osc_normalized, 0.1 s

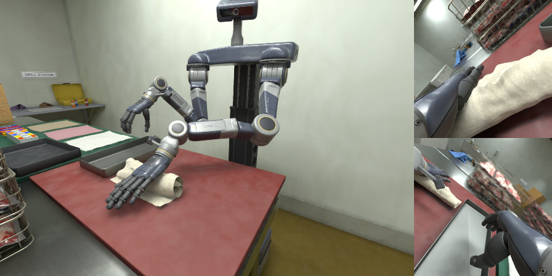R 489 -231 992, 18 0 -98, 98 2 18, 76, tips 15 1 124, 21 92 125, 4 92 125, -13 92 121, -28 94 107. L 681 40 859, 27 6 -96, -96 -2 -27, 30, tips 56 -103 75, 27 -143 97, 4 -153 102, -18 -144 98, -40 -123 85. Base. Camera 950 472 1206, -77 -56 -31, -58 81 0

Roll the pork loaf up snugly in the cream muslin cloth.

[0.004, 0.000, -0.002, 0.000, 0.000, 0.000, -0.57, 0.000, 0.000, 0.000, 0.000, 0.000, 0.000, 0.000, 0.000, 0.000, 0.000, 0.000, 0.000, 0.000, 0.000, 0.000, -0.019, 0.000, 0.050, -0.001, 0.008, 0.000, 0.39, -0.006, -0.007, -0.004, 0.000, 0.000, 0.000, 0.000, 0.000, 0.000, 0.000, 0.000, 0.000, 0.000, 0.000, 0.000, 0.000, 0.000, 0.000]
